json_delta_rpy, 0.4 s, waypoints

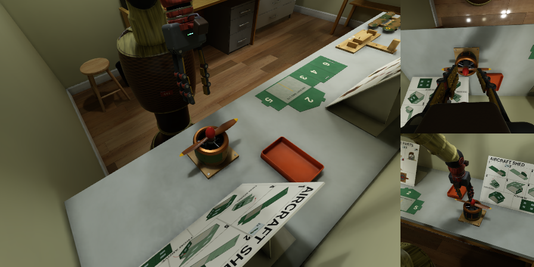R 531 89 226, 29 5 -96, -37 93 -6, 50. Base. Camera 965 9 567, -63 11 -77, 26 96 -7

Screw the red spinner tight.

{"arm": {"position": {"x": -10.7, "y": -1.9, "z": 3.2}, "rotation": {"roll": 0.3, "pitch": -1.3, "yaw": 0.0}}, "base": {"forward": 0.3, "left": 0.1, "turn_left": 0.0}}
